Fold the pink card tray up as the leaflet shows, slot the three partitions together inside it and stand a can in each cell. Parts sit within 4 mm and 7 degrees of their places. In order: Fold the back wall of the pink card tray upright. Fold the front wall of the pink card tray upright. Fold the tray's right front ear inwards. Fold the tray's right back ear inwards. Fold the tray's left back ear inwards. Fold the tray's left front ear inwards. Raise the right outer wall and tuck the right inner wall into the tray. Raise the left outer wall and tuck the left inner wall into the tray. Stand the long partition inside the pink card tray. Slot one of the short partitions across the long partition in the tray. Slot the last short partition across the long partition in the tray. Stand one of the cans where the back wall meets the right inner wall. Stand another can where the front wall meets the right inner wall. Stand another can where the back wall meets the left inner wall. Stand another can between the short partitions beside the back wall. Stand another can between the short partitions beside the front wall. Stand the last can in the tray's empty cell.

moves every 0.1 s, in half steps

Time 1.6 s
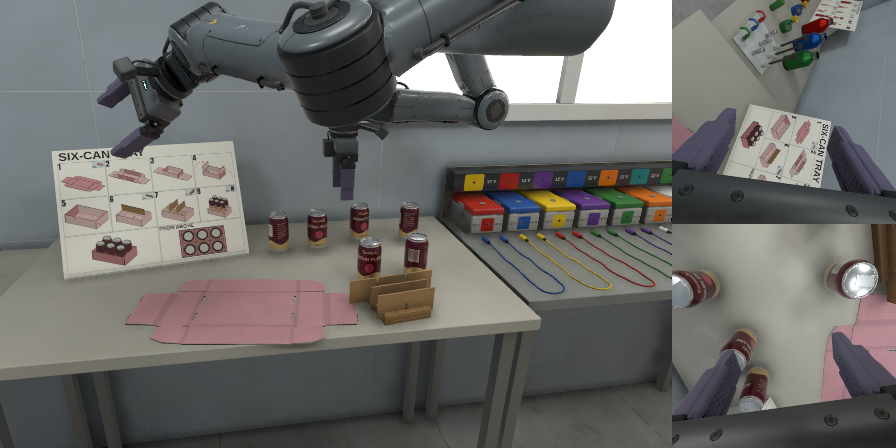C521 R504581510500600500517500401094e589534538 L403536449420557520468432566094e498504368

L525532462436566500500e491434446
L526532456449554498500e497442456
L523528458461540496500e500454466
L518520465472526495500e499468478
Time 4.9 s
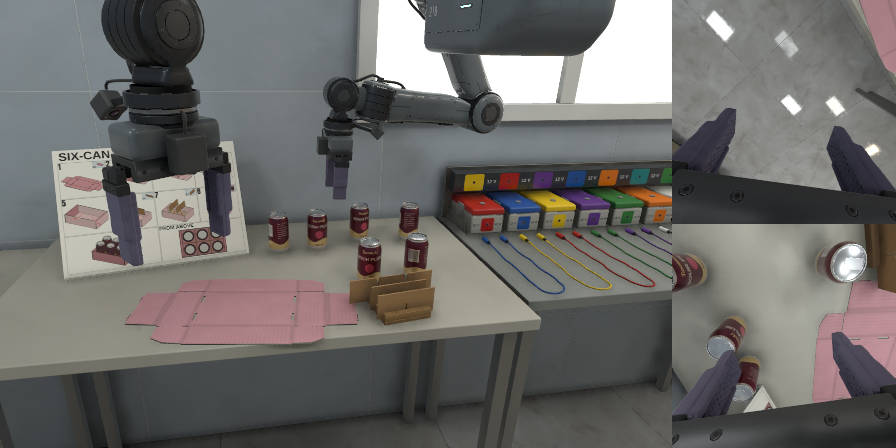C521 R498579506494600497517498402094e586536538 L456551365500600500567500574094e515455331

R452480458492498515500
R443474449492498518500e456522499
R436466441489498522500e448522501
R433458436487498523500e445522496
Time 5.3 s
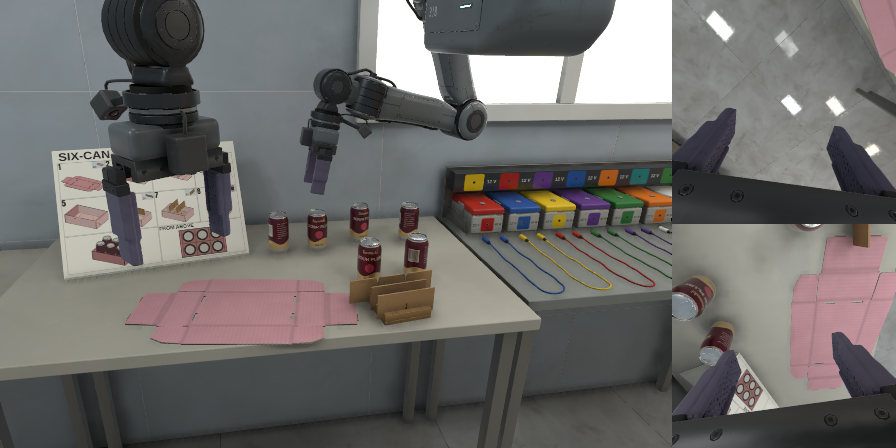C521 R485573494480597490519494402094e577541538 L456551365500600500567500574094e515455331

R430452429487496526500e441522491
R428444423486494528500e433520491
R430434417484494529500e428520489
R432424412482494530500e424516489
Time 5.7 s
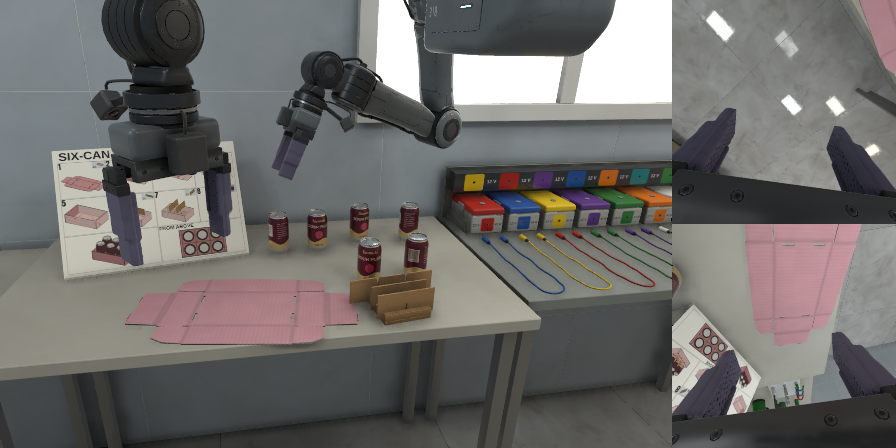C521 R470559476460589479525488404094e561545536 L456551365500600500567500574094e515455331

R437416409480492531500e418512488
R442410406480490531500
R453404405481490533500
R462398405480488534500
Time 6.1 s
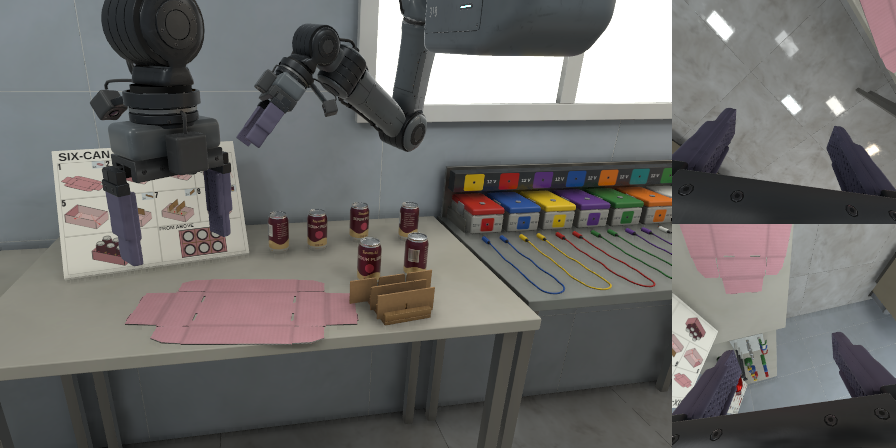C521 R458539456442573464535482408094e540547535 L456551365500600500567500574094e515455331

R470398407479486532500
R482398405480484531500
R492398409480484531500
R502402415482482530500
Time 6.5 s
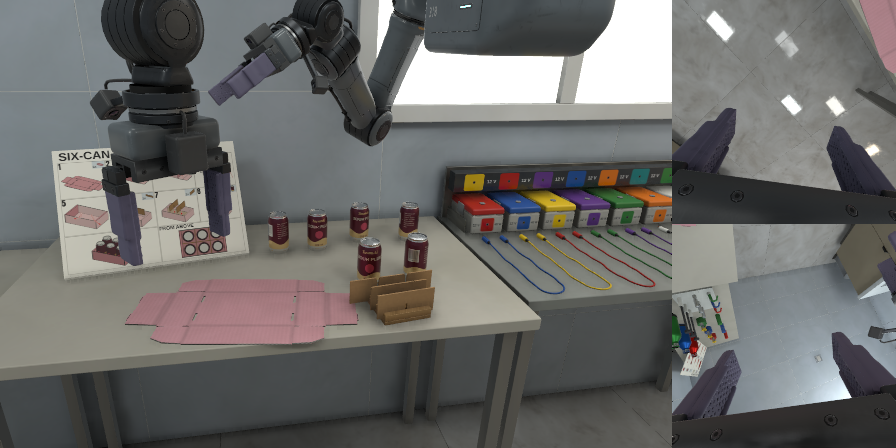C521 R454517436433552447550479416094e519543533 L456551365500600500567500574094e515455331

R514408417484480529500
R522414422485480526500e410454494
R526424431487480526500e414448497
R530434438488480525500e425448495
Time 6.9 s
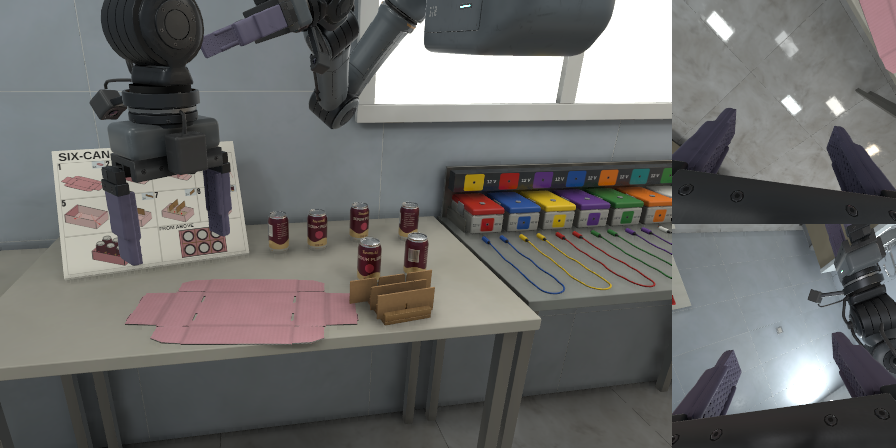C521 R459498419433532433566483427094e498532531 L456551365500600500567500574094e515455331

R535444442490480524500e429444495
R533452448494480522500e433438498
R532462455494480519500e439436501
R532472462495482516500e445436503
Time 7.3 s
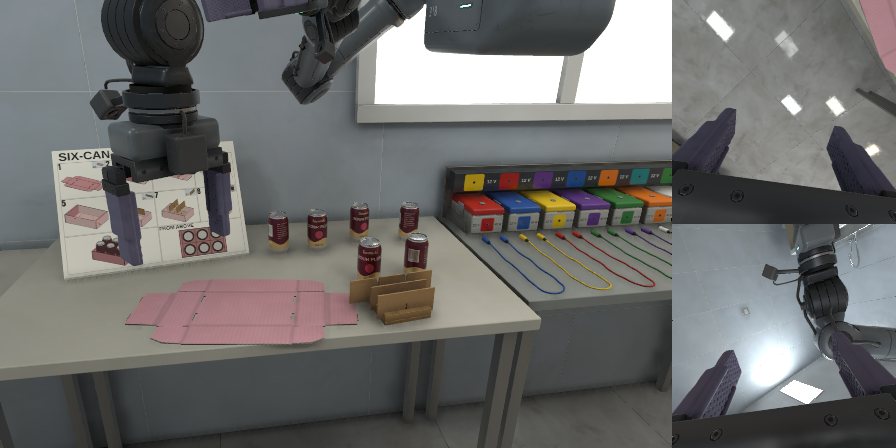C521 R466488408440517422578491438094e482518531 L456551365500600500567500574094e515455331

R530480468500484516500e449434503
R527484474501484515500e456434503
R523490479500484513500e463436507
R518496483501486511500e467438506
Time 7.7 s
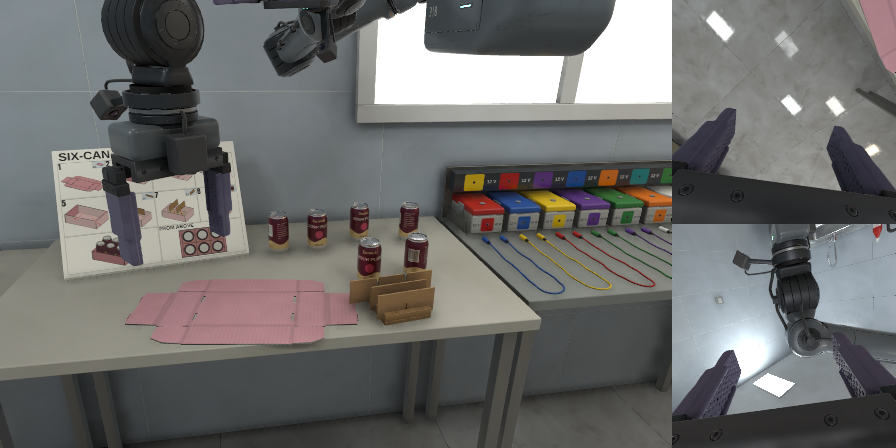C521 R471485403448511416585500447094e472504531 L456551365500600500567500574094e515455331

R513498486503488510500e472440506
R509500491503490510500e478444505
R508502493502492508500e481448506
R504502495503494505500e484454504
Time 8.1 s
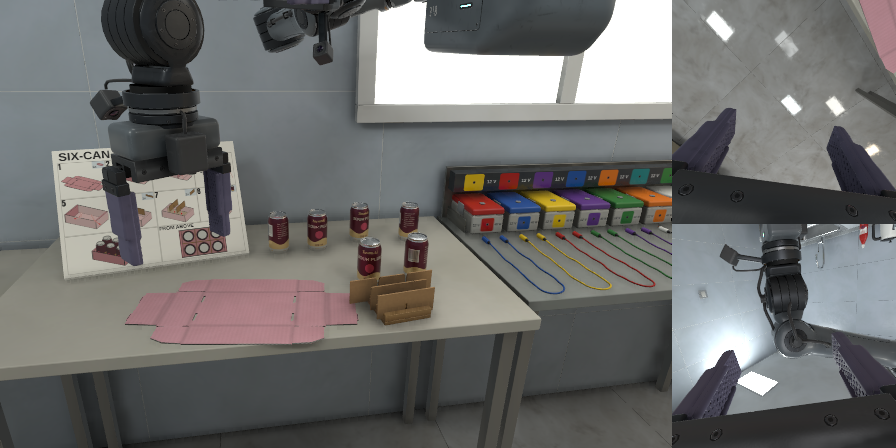C521 R473485401453510412588507453094e467491532 L456551365500600500567500574094e515455331

R503502496503494505500e489462504
R501504497503494505500e491466505
R500504500504496503500e493470504
R498502501504498503500e495478503
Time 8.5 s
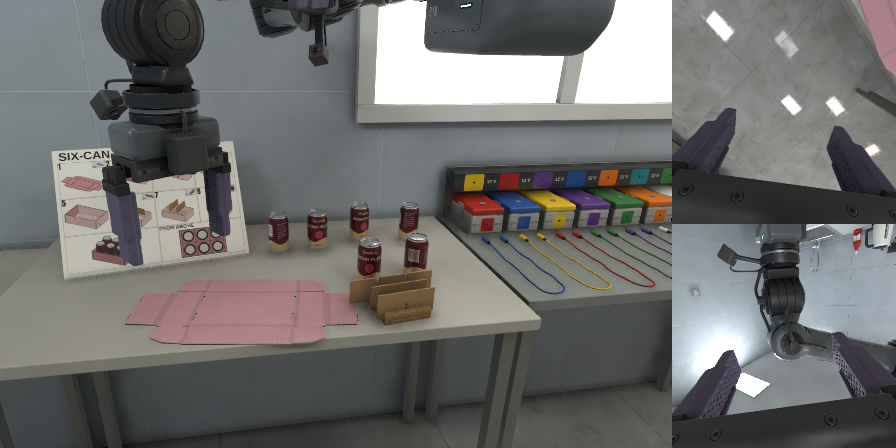C521 R473486400456510411589511457094e465483533 L456551365500600500567500574094e515455331

Re496486502
hold
hold
hold
R502500499500498500500
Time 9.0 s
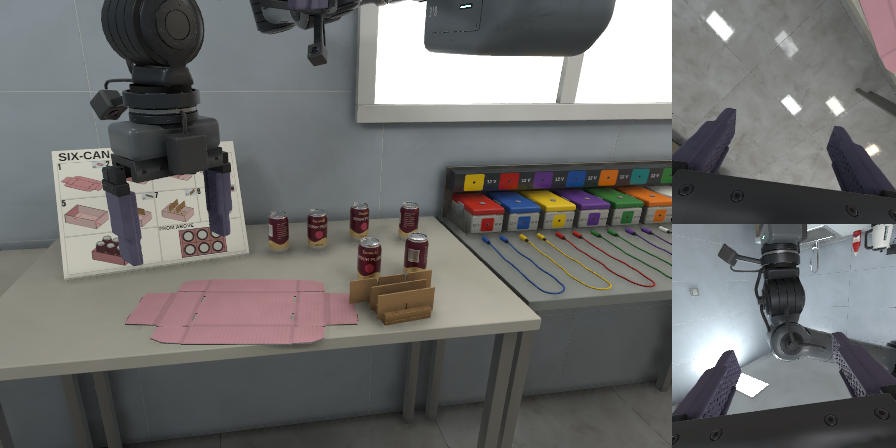C521 R473486400456511411589511457094e464482533 L456551365500600500567500574094e515455331

R511502492502494504500
R531508478507486510500
R558514464513474516500e496498475
R584522454517460523500e497502465
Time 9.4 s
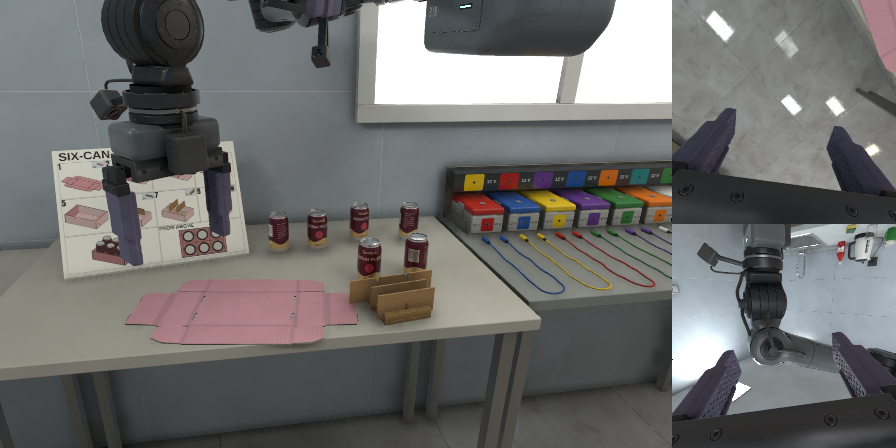C521 R480488396465513407593520468094e464481530 L456551365500600500567500574094e515455331

R610536452521450527500e496498455
R627550458528442530500e495492446
R635560472531436531500e496488443
R636570490534434529500e499492439
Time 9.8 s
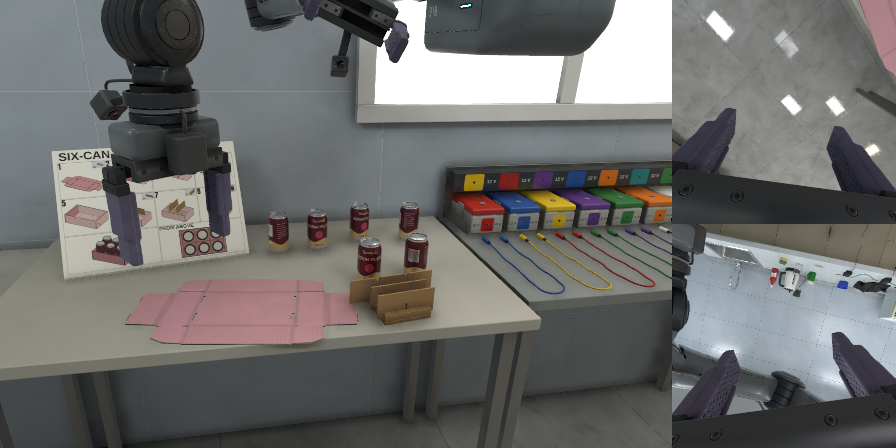C521 R507498387502528404589542515094e463480519 L456551365500600500567500574094e515455331

R628576510536434528500e502492437
R613572528535438527500e505490438
R593566541535444522500e503488446
R570556546532452517500e507492451
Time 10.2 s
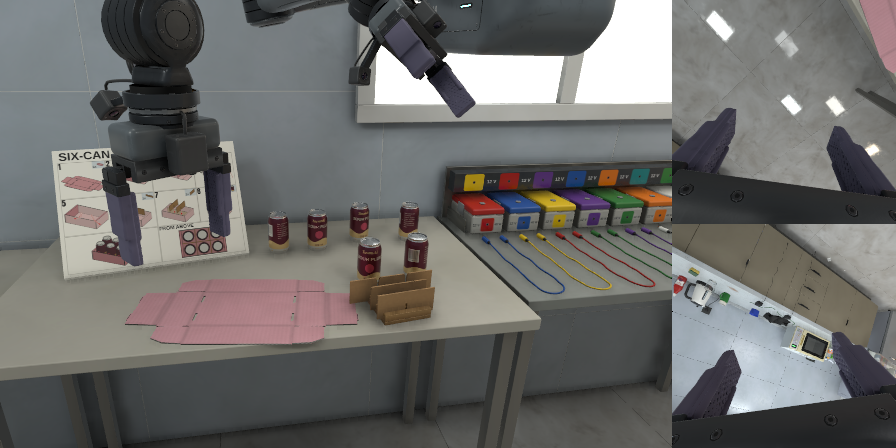C521 R532514392536555424561547563094e464479506 L456551365500600500567500574094e515455331

R551542543526462513500e505492463
R532530535519474510500e504490473
R516516521512486505500e504494482
R507506508505494502500e502502492
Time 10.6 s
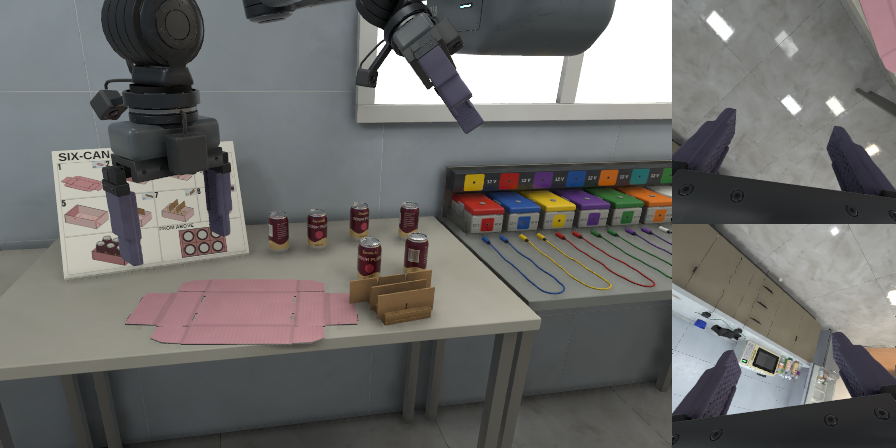C521 R540521399545568442543540581094e465478499 L456551365500600500567500574094e515455331

Re501500497
hold
hold
hold
R497504504501500502500
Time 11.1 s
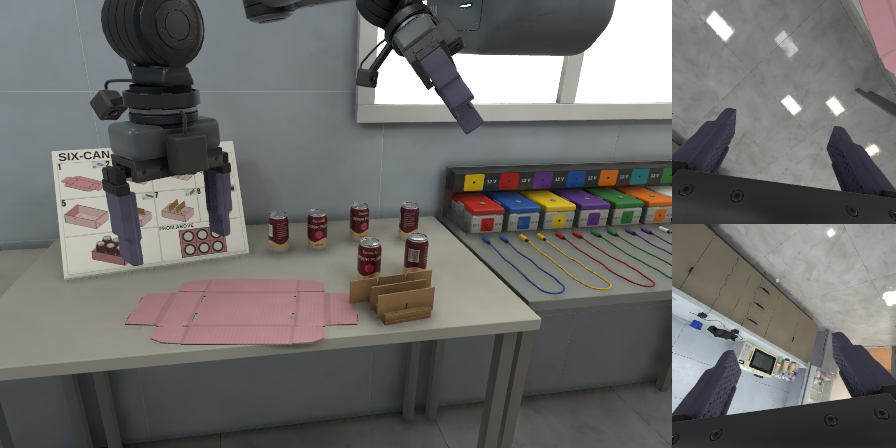C521 R540521400546568443542540582094e465478499 L456551365500600500567500574094e515455331

R493514513507498505500
R485530526515496508500e497466495
R474544539525496512500e494448497
R460552556532496517500e496436493
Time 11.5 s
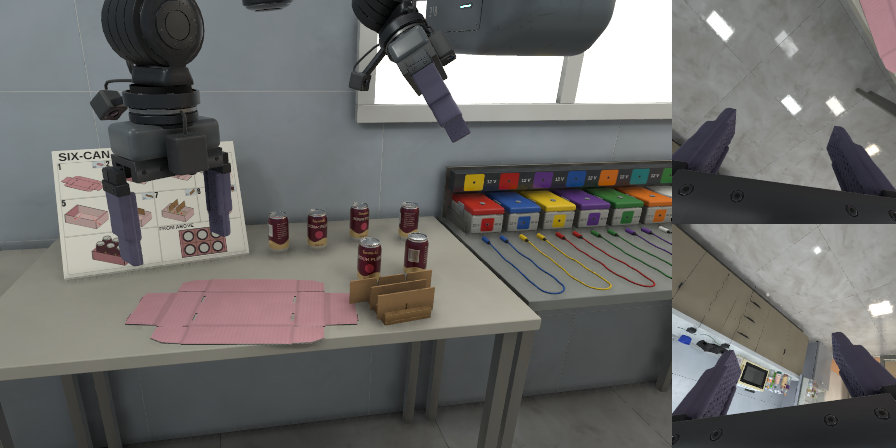C521 R538526404544575450539534585094e464471499 L456551365500600500567500574094e515455331

R444556569540498519500e499424494 Le498500501
R424554582545502521500e505412493
R409546593547508524500e509406495
R399532598548512526500e517404493
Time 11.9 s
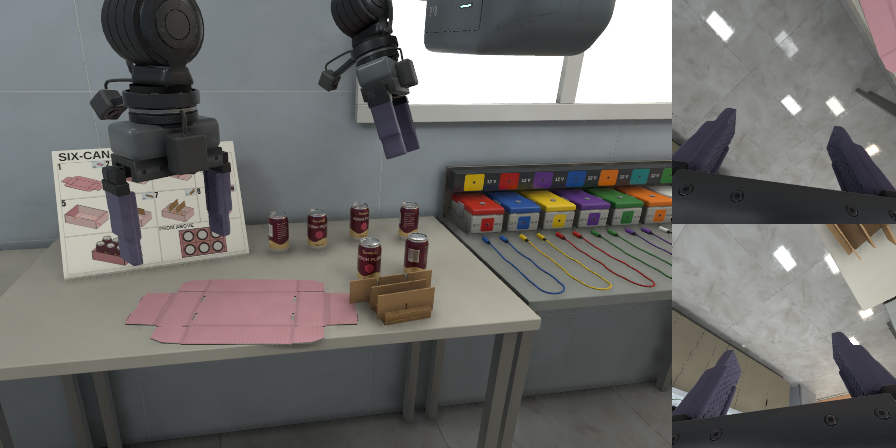C521 R524537420531592476536512593094e464453498 L456551365500600500567500574094e515455331

R392516602549516528500e520404496
R391498600547522527500e527410495
R398482594542524527500e529418495
R409474584537524526500e529428495
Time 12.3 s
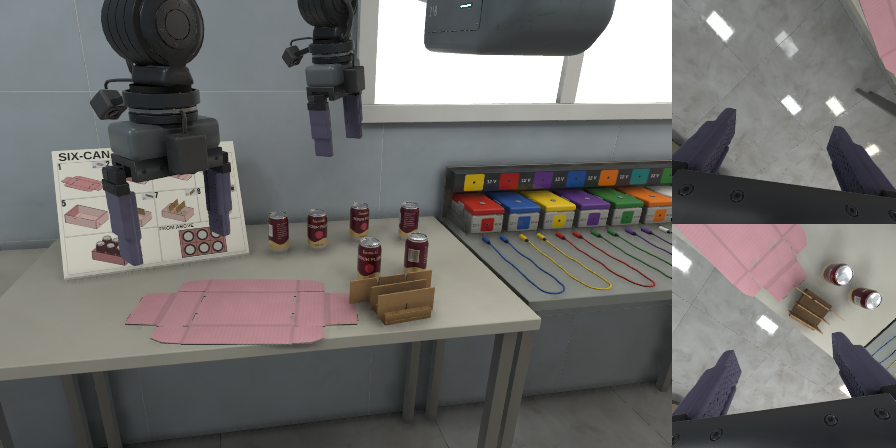C521 R497539445508599511551486585094e470433498 L456551365500600500567500574094e515455331

R427470571529522520500e529440495
R445470555522518515500e524454498
R463478536515514510500e517470498
R482488517508508507500
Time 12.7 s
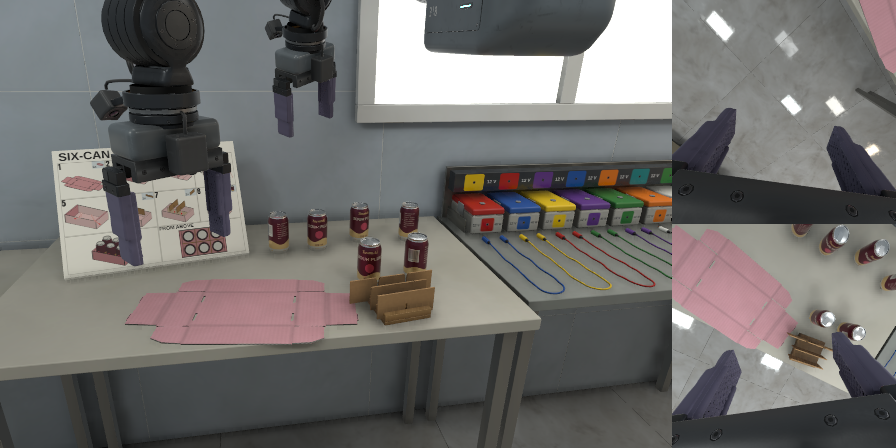C521 R485533457500596527564480574094e475423498 L456551365500600500567500574094e515455331

hold
R501500502
hold
hold
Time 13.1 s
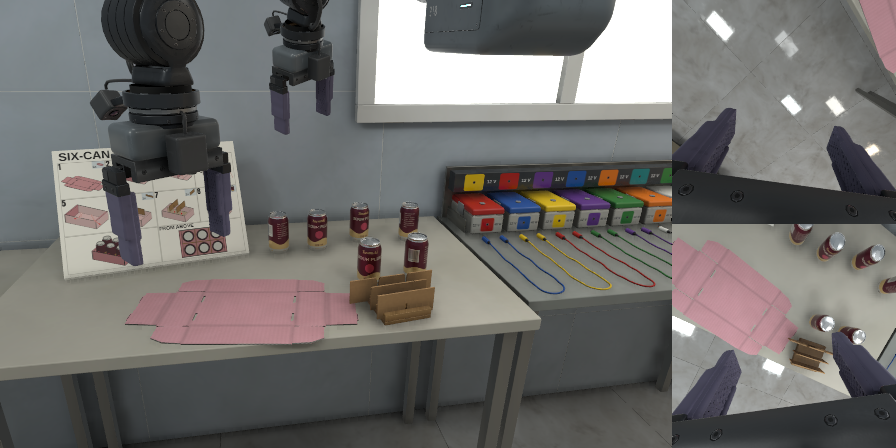C521 R484532458498596529566479572094e475422498 L456551365500600500567500574094e515455331

B500501498
B500503492
B500507482
B500511470
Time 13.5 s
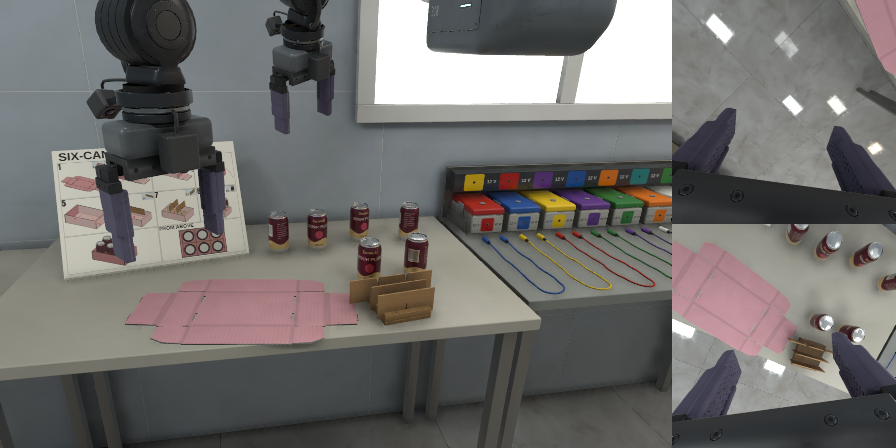C521 R484532459499596529569479570094e476422498 L453551368500600500570500572094e511455331

B501515460
B501518451
B501521443
B502524436
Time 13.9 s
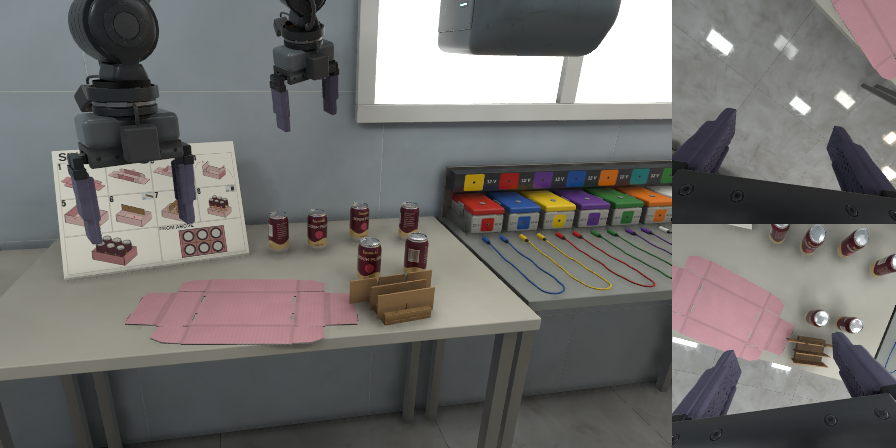C521 R486532464504596529579479558094e483422504 L440551378500600500580500560094e494455333

B502527430
B502528426
B502528424
B502528423
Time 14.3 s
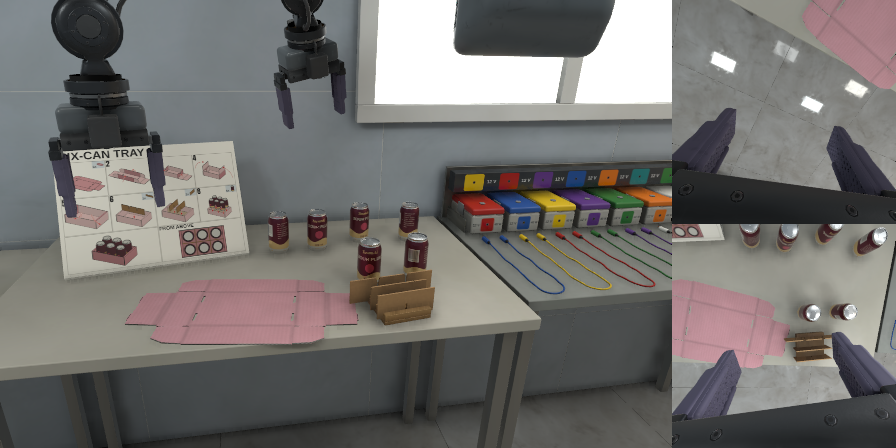C521 R489532470510596527590479538094e496422509 L425551397500600500592500540094e467455340

B502528424
B502528426
B502527430
B502524436
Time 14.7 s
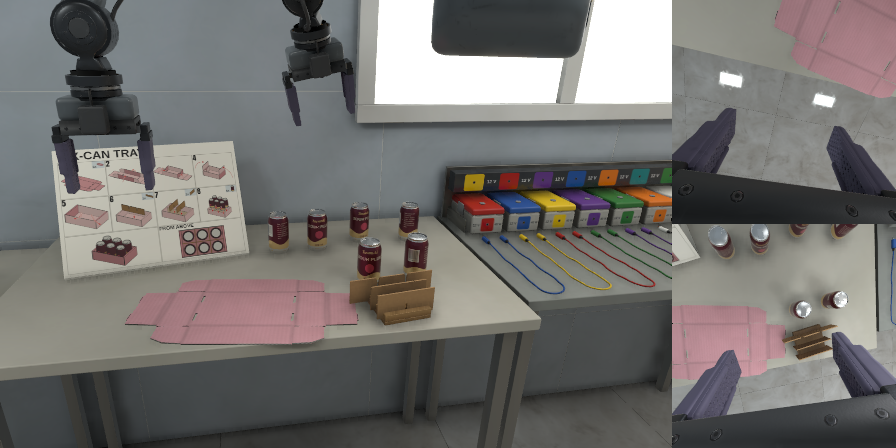C521 R493532474515596525596479520094e509422511 L416551416500600500598500521094e443455353

B502521442
B501519450
B501516459
B500511469
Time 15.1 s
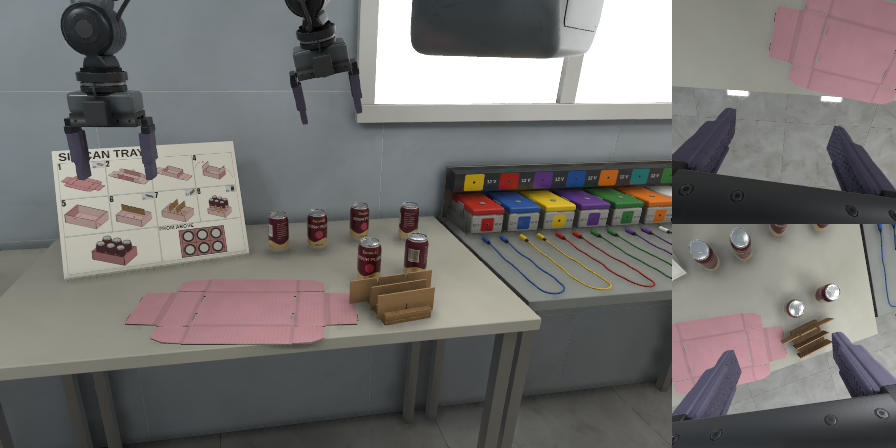C521 R497532477519596522598479503094e519422511 L411551433500600500600500504094e428455366

B500507479
L502500501 B500504490
hold
hold
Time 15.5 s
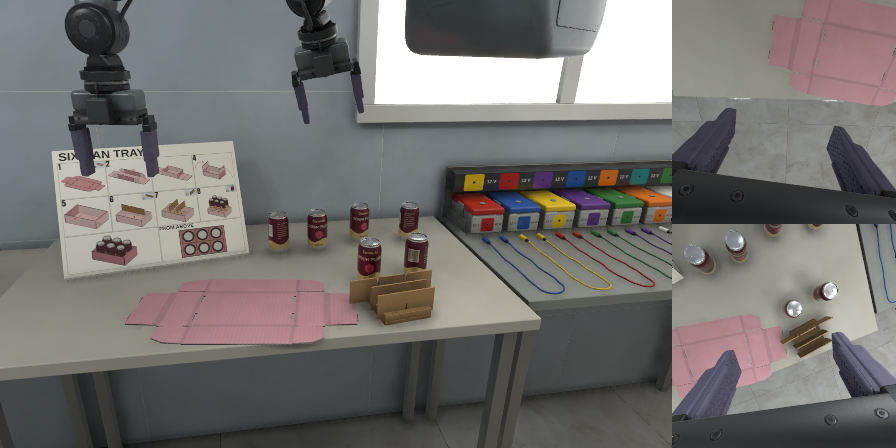C521 R498532477520596521598479501094e521422511 L410551435500600500600500501094e425455369

hold
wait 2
R500504500 L500504500
R500512500e500512500 L500512500e500512500
R500524500e502524500 L500524500e500524500
